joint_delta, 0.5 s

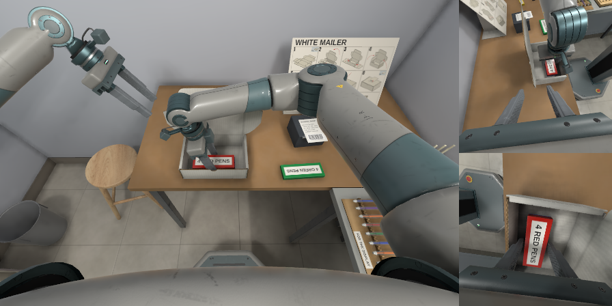R joints 79 1 -101 93 79 -95 5, 500 54 814, 0 -26 -97, 100 -1 0, 65. L joints 66 54 -55 102 102 -86 -46, 594 246 1001, -1 -53 -85, -100 1 0, 61. Torso joints 707. Base. Head -1 56. Camera 127 2 1419, 56 -1 -83, -1 -100 0

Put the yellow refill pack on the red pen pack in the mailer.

R539512536546542462522500 L500500500501500500501500 B500500500
